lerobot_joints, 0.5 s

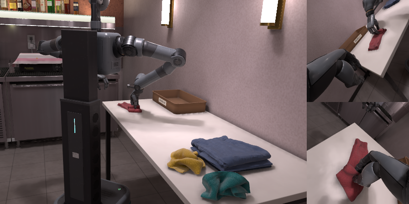R joints 41 77 -100 137 7 -40 58, 317 -136 833, -12 -12 -99, 68 71 -17, 8, tips 17 33 124, 24 58 125, 6 58 125, -13 51 121. L joints 15 81 -38 117 116 -39 -62, 453 228 904, 6 -19 -98, -28 94 -20, 28, tips 17 -25 124, 26 -69 125, 6 -69 124, -15 -69 121. Torso joints 725. Base. Camera -1388 -1015 1367, 89 38 -25, 40 -91 4
{"right_j1.pos": 40.9, "right_j2.pos": 77.5, "right_j3.pos": -100.2, "right_j4.pos": 136.6, "right_j5.pos": 7.2, "right_j6.pos": -39.6, "right_j7.pos": 58.1, "right_grip.pos": 9, "right_thumb_x.pos": 16.5, "right_thumb_y.pos": 32.8, "right_thumb_z.pos": 123.5, "right_index_x.pos": 24.4, "right_index_y.pos": 57.6, "right_index_z.pos": 125.2, "right_middle_x.pos": 5.6, "right_middle_y.pos": 57.5, "right_middle_z.pos": 124.8, "right_ring_x.pos": -13.0, "right_ring_y.pos": 51.4, "right_ring_z.pos": 120.9, "left_j1.pos": 15.4, "left_j2.pos": 81.2, "left_j3.pos": -37.6, "left_j4.pos": 116.8, "left_j5.pos": 115.5, "left_j6.pos": -39.5, "left_j7.pos": -61.7, "left_grip.pos": 29, "left_thumb_x.pos": 16.8, "left_thumb_y.pos": -24.7, "left_thumb_z.pos": 123.5, "left_index_x.pos": 25.5, "left_index_y.pos": -68.9, "left_index_z.pos": 124.6, "left_middle_x.pos": 5.6, "left_middle_y.pos": -68.9, "left_middle_z.pos": 124.5, "left_ring_x.pos": -14.6, "left_ring_y.pos": -69.2, "left_ring_z.pos": 120.9, "t1.pos": 725.0, "forward.pos": 0.0, "left.pos": 0.0, "turn_left.pos": 0.0}

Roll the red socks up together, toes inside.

{"right_j1.pos": 39.5, "right_j2.pos": 78.2, "right_j3.pos": -99.6, "right_j4.pos": 136.0, "right_j5.pos": 5.0, "right_j6.pos": -37.7, "right_j7.pos": 58.9, "right_grip.pos": 6, "right_thumb_x.pos": 17.0, "right_thumb_y.pos": 34.6, "right_thumb_z.pos": 123.8, "right_index_x.pos": 24.5, "right_index_y.pos": 56.5, "right_index_z.pos": 124.2, "right_middle_x.pos": 5.6, "right_middle_y.pos": 56.8, "right_middle_z.pos": 124.6, "right_ring_x.pos": -13.1, "right_ring_y.pos": 51.2, "right_ring_z.pos": 120.8, "left_j1.pos": 19.0, "left_j2.pos": 77.7, "left_j3.pos": -40.8, "left_j4.pos": 118.0, "left_j5.pos": 110.5, "left_j6.pos": -42.1, "left_j7.pos": -59.7, "left_grip.pos": 33, "left_thumb_x.pos": 16.8, "left_thumb_y.pos": -22.2, "left_thumb_z.pos": 123.5, "left_index_x.pos": 25.5, "left_index_y.pos": -71.4, "left_index_z.pos": 124.6, "left_middle_x.pos": 5.6, "left_middle_y.pos": -71.4, "left_middle_z.pos": 124.5, "left_ring_x.pos": -14.6, "left_ring_y.pos": -71.7, "left_ring_z.pos": 120.9, "t1.pos": 725.0, "forward.pos": 0.0, "left.pos": 0.0, "turn_left.pos": 0.0}
